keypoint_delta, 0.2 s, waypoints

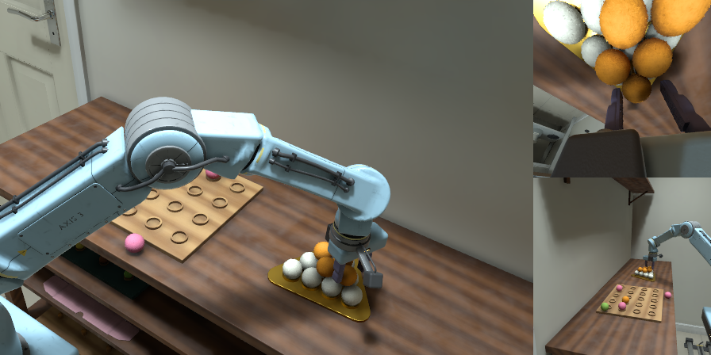R 192 691 651, 0 100 0, 86 0 52, 48. Base. Camera 758, 5 59 80, 100 -8 0

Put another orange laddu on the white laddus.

R493474504499500501500500498
